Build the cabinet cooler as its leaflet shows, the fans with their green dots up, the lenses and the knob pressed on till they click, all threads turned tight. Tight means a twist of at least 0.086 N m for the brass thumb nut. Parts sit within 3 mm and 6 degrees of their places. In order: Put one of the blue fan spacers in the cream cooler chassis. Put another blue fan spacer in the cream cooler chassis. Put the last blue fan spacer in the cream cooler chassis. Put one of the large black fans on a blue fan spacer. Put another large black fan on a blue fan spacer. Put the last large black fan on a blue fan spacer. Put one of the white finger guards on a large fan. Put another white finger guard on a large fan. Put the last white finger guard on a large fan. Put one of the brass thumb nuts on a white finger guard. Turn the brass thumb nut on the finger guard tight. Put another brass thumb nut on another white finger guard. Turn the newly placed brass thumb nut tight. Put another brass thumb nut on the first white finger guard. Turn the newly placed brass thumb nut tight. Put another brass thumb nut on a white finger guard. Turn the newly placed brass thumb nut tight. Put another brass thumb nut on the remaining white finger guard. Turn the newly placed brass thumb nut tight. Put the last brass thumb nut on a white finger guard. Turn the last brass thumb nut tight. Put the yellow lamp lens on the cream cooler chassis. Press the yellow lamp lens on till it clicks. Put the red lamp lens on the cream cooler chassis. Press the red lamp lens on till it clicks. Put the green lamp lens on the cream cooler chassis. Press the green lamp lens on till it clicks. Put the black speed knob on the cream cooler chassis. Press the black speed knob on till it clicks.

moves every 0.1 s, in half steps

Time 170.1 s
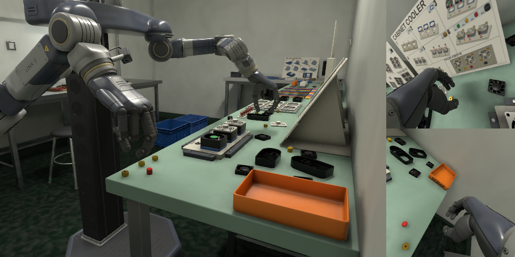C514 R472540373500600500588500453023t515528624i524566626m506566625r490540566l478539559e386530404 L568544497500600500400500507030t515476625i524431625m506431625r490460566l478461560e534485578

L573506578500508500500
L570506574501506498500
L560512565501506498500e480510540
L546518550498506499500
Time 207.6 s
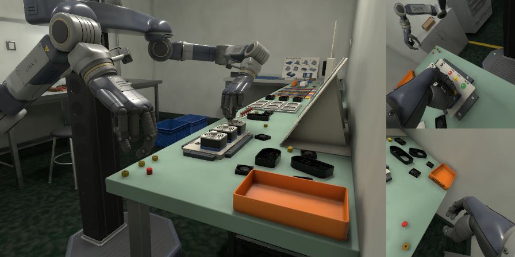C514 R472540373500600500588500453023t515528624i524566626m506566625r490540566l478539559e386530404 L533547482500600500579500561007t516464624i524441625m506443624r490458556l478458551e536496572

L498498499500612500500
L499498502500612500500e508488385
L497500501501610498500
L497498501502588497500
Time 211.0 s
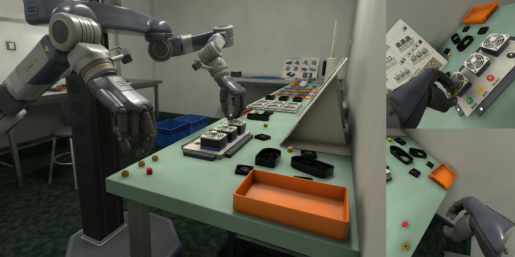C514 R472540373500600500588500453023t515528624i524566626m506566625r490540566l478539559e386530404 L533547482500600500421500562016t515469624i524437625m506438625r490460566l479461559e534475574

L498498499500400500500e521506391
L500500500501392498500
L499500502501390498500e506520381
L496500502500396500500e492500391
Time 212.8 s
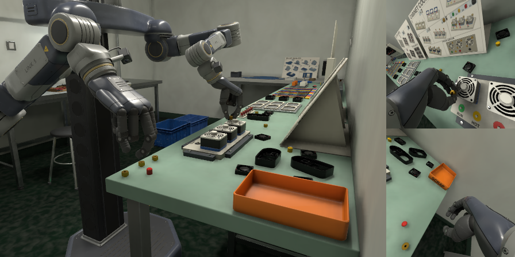C514 R472540372500600500588500453023t515528624i524566626m506566625r490540566l478539559e386530404 L533547482500600501402501479007t515465624i524443625m506443625r490460562l479460556e536476545

L501498503499604502500t501491497r500500497l500500498
L501500503500608500500t501490497l500500498e493486614
L499498502500598500500t500488496i499505498m499504498r500499497l500499498
L499498502498586499500t500487496i498506498m499505498l500499498
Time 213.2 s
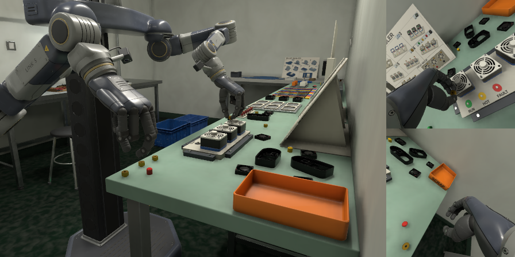C514 R472540373500600500588500453023t515528624i524566626m506566625r490540566l478539559e386530404 L533547482500600501416499554007t516465624i524442625m506443625r490460559l479460553e535472567

L499500502499578502500r500499498e485524579
L501500503499570502500r500499498l500499499
L501500503499564502500
L501500503500562500500
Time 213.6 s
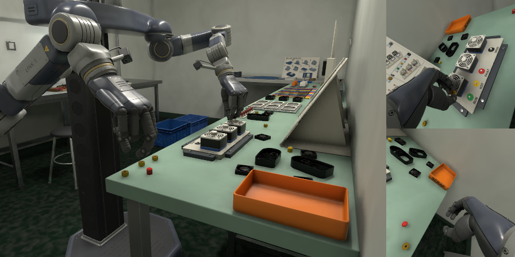C514 R472540373500600500588500453023t515528624i524566626m506566625r490540566l478539559e386530404 L533547482500600501456499590006t515464624i523442625m506443625r490458556l478459551e532475581

L501500503499562502500i499508498r500498499l500499499
L502500501499562502500e502538516
L502500501499562502500e506544502
L500500500500566500500
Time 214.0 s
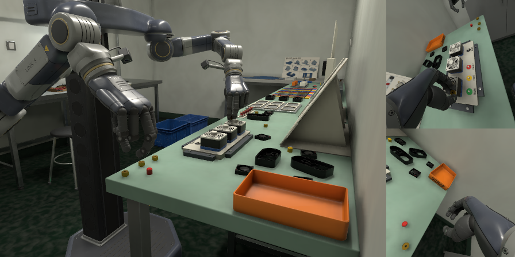C514 R472540373500600500588500453023t515528624i524566626m506566625r490540566l478539559e386530404 L533547482500600500502500600006t515464624i524442626m506444625r490457555l478458551e531481584

L500500500500576500500
L500500500501588503500e520562453
L499500502501598503500
L499498502502604501500e523528409
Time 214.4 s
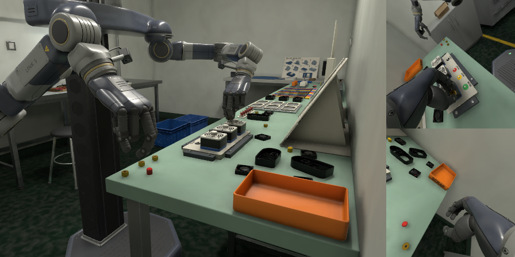C514 R472540373500600500588500453023t515528624i524566626m506566625r490540566l478539559e386530403 L533547482501600500562500578006t515464624i524442626m506443625r490457555l478458551e535494575

L499500502502608501500t499489496e521510391
L497500501502612501500
L497498501502612501500e505488382
L497500501503608499500
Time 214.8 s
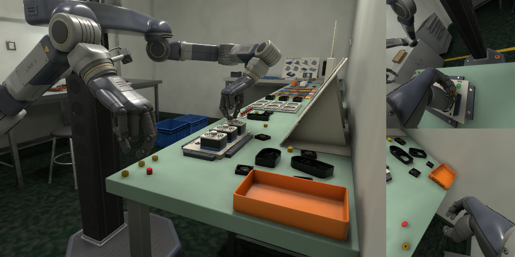C514 R472540373500600500588500453023t515528624i524566626m506566625r490540566l478539559e386530404 L534547482500600499600500507006t514464624i524442626m506443625r490457555l478458551e538495552

L497498501503576499500
L499498502503534499500
hold
hold
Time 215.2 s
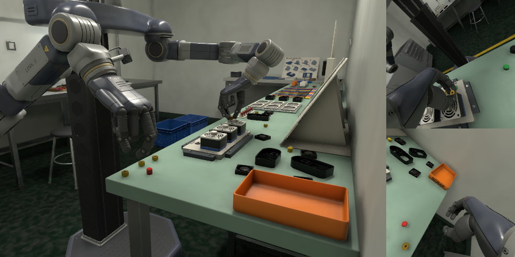C514 R472540373500600500588500453023t515528624i524566626m506566625r490540566l478539559e386530404 L534547481500600499596499472006t514464624i524443626m506443625r490457555l478458551e537494543

Lt500492497i499506497m500504498
Lt500496499i499503499m500502499
Lt500501500i500499500m500499500
Lt500502500i500498500m500498500
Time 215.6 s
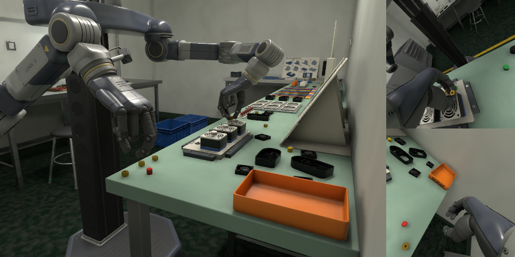C514 R472540373500600500588500453023t515528624i524566626m506566625r490540566l478539559e386530404 L533547481501600500596500472009t514465624i524441626m506442625r490457555l478458551e537494542

Lt500503500i500497500m500497500
Lt500503500i500497500m500497500
Lt500502500
Li500497500m500498500r500501502l500501501
Li500498500r500502504l500501503
